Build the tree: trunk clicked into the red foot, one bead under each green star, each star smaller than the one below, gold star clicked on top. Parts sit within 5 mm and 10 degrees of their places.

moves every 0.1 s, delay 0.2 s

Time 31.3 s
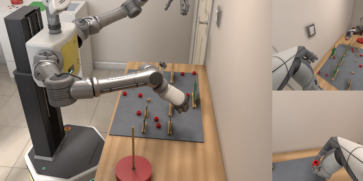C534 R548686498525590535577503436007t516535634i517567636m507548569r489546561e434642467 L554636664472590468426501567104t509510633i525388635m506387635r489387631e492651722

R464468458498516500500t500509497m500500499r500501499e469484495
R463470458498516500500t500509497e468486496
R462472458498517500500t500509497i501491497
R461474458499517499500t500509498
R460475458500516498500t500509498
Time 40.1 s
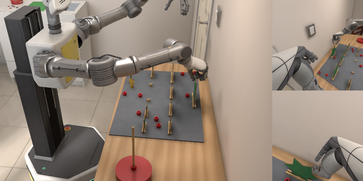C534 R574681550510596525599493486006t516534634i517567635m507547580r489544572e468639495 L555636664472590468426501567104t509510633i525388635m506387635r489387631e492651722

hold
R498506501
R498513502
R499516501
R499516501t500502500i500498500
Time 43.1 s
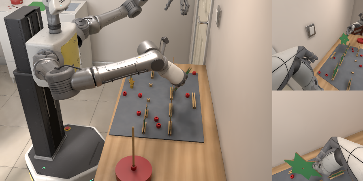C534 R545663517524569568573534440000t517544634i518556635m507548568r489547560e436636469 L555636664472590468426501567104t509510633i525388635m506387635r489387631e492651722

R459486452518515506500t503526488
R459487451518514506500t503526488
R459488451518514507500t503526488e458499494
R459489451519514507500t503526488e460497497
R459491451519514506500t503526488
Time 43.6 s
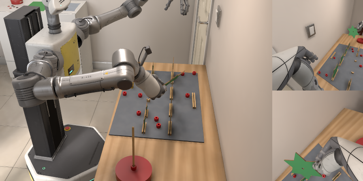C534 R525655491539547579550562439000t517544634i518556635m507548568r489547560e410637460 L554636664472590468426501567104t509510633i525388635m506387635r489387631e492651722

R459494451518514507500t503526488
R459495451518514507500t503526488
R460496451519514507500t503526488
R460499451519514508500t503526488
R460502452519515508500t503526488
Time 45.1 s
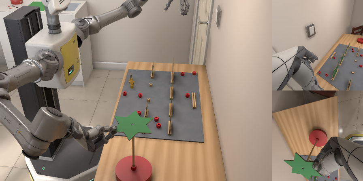C534 R482661433578508562494600495000t517544634i518556635m507548568r489547560e377636460 L555636663472590468426500567104t509510633i525388635m506387635r489387631e492651722

Rt503526488
Rt503526488
R500498502t503526488
R500498503t503526488
Rt503526488
R499498502t503526488
Rt503526488
Rt503526488
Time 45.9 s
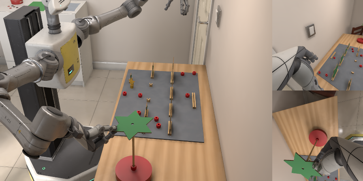C534 R482660433578508562494600495000t517544634i518556635m507548568r489547560e377636460 L554636663472590468426500567104t509510633i525388635m506387635r489387631e492651722

R500499502t503526488
R500499504t503526488
R500500505t503526488
R500501504t503526488
R499503502t503526488
R499507501t503526488
R499509500500501500500t503526488
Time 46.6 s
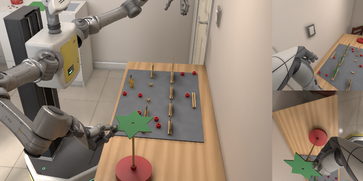C534 R483661434578508562494600495000t517544634i518556635m507548568r489547560e376636461 L554636663472590468426500567104t509510633i525388635m506387635r489387631e492651722

R499509501t503526488
R499506501t503526488
R499502501t503526488
R499500501t503526488
Rt503526488
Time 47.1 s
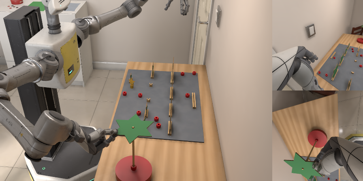C534 R483665434579508561494600495000t517544634i518556635m507548568r489547560e376636461 L554636663472590468426500567104t509510633i525388635m506387635r489387631e492651722

Rt503526488
R499503502t503526488
R499516502t503526488
R499528501t503526488
R500537501t503526488
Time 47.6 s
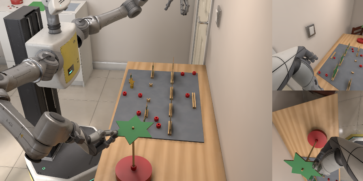C534 R483667434579508561494600495000t517544634i518556635m507548568r489547560e376636461 L554636663472590468426500567104t509510633i525388635m506387635r489387631e492651722

R499542501t503526488
R499543501t503526488
R499542501t503526488
R499541501t503526488
R499537501t503526488
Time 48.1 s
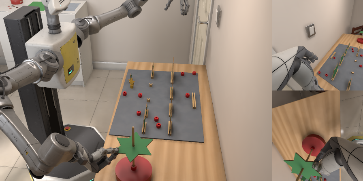C534 R483689434578507562494600495000t517544634i518556635m507548568r489547560e377639460 L554636663472590468426501567104t509510633i525388635m506387635r489387631e492651722

R499531501t503526488
R499523501t503526488
R499517502t503526488
R499511502t502516494i503483493
R499504501t500503499i500497499
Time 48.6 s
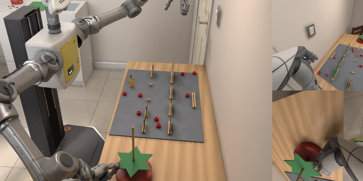C534 R483707434579508561494600495000t517544634i518556635m507548568r489547560e381643458 L554636663472590468426500567104t509510633i525388635m506387635r489387631e492651722

Rt500499500i498500500
R500499501i496501500
Rt500499500
Ri499501499
Rt500497500i499504499
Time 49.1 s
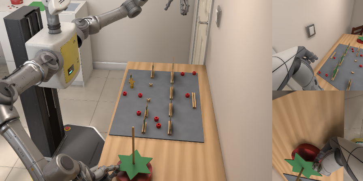C534 R483709434579508561494600495000t517542634i519558636m507548567r489547560e381644457 L554636663472590468426500567104t509510633i525388635m506387635r489387631e492651722

Rt499494500i498507499m500499505r500498504
Rm500499504r500499505
Rt500498500m500499508r500499506
Ri500501501m500500505r500499506
R497499500t499497500i499505501m500500503
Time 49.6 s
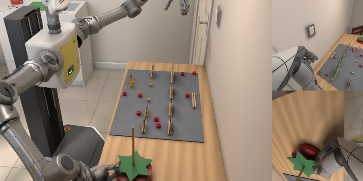C534 R483709434579508561494600495004t516536634i517564635m507547572r489546564e381644457 L554636663472590468426500567104t509510633i525388635m506387635r489387631e492651722

R491499497t499493500i499509500m500500502r500498504
R485496494499499500500t499491500i499512500m500500502
R482491493497498499500t499494500i499511500m500500502
R483487497492496498500i500504500m500500502
R488482508485493496500i500498500m500500502
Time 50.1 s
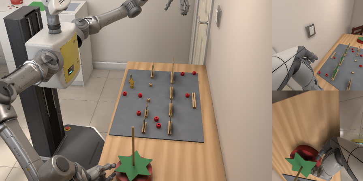C534 R479708432578508562494600494016t515529634i516575635m507547577r489543571e380643458 L555636663472590468426500567104t509510633i525388635m506387635r489387631e492651722

R496478518480489495500
R505478527478487495500
R513480533477485495500
R519482537477484495500i500499500
R524484540477483495500
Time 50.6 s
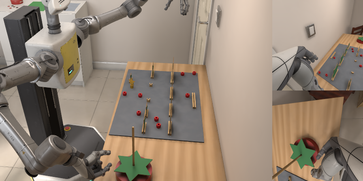C534 R476699440568523570506593463018t515527634i516575635m507547579r489543571e372635462 L554636664472590468426500567104t509510633i525388635m506387635r489387631e492651722

R528487541478482495500
R531490542478481495500
R532494542479481494500
R533497541480481494500
R534499540480480494500
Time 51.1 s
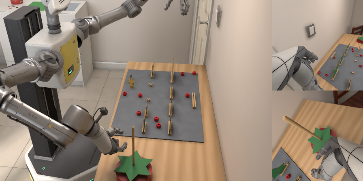C534 R490694462547549574533568434018t515527634i516574635m507547579r489543571e373634462 L555636664472591468426500567104t509510633i525388635m506387635r489387631e492651722

R534502539480479493500
R535504538480479492500
R534507537481479492500e539514494
R531509534482479492500e539513496
R528511530483481492500
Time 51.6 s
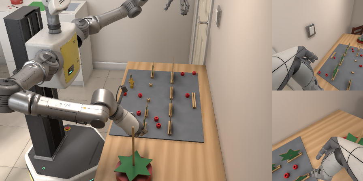C534 R508697483528570566566536434018t515527634i516574635m507547580r489543571e388642458 L555636664472591468426500567104t509510633i525388635m506387635r489387631e492651722

R523513525485483492500
R519514522487484493500
R515516519489486493500
R512516517491489494500
R507514513494493496500
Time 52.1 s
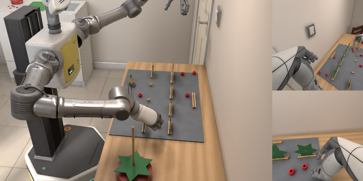C534 R521704497518584551589508455018t515527634i516574635m507547580r489543571e405648457 L555636664472590468426501567104t509510633i525388635m506387635r489387631e492651722

R503510509497497498500
R500505504499499499500
hold
R499499500
hold
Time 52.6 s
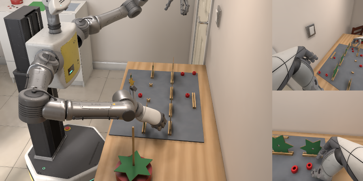C534 R524710502518587546593500463018t515527634i516574635m507547580r489543571e411652457 L555636664472590468426501567104t509510633i525388635m506387635r489387631e492651722

hold
hold
R499499500
R499499499
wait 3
R501505506
R503510511
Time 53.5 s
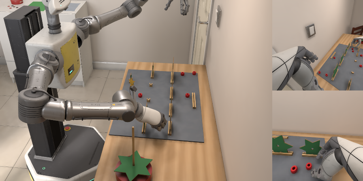C534 R524710501518587547593500463018t515527634i516574635m507547580r489543571e410652457 L555636664472590468426501567104t509510633i525388635m506387635r489387631e492651722

R504512512
R504511511
R502508508
R501504506t500502500i500498500
R500502503t501505500i500495500
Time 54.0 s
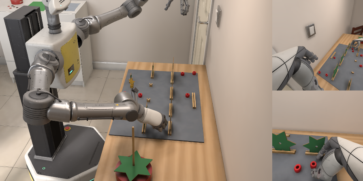C534 R526716506518587547593500463018t515527634i516574635m507547580r489543571e414654457 L555636664472590468426500567104t509510633i525388635m506387635r489387631e492651722

Rt501508500i500492500
Rt501509500i500495500
Rt500503500i500495500
Ri501496499
Rt500504498i501491497m500500498r500501498
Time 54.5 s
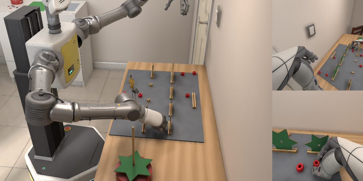C534 R526717507518587547593500463008t516533634i516569636m507547580r489543571e416655458 L555636664472590468426501567104t509510633i525388635m506387635r489387631e492651722

Rt500508497i501491497m500500496r500500497
Rt501509497i501493498r500500497
R499498500t501510497i501493498m500500497r500500497
R498491499500503500500t501509498m500500497r500500497
R497482497500506500500t500509498m500500497r500500497
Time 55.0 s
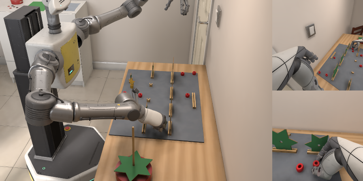C534 R526717507518587547593500463007t516533634i517566635m507547576r489543568e416655458 L555636664472590468426501567104t509510633i525388635m506387635r489387631e492651722

R494474492500511501500t500509498m500500497r500501497
R491467485500517501500t500509498m500500497r500501497
R487460477500520502500
R485454472500521502500t500509498m500500497r500501497
R483452467499522502500
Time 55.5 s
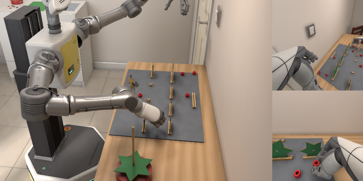C534 R524707503525586543585501448007t516534634i517566635m507547572r489544564e412649458 L555636664472590468426500567104t509510633i525388635m506387635r489387631e492651722

R481452463499522501500
R480452461499521501500t501509498m499501498r500501499
R480454459499521501500
R479457457499520501500
R478459455499520501500
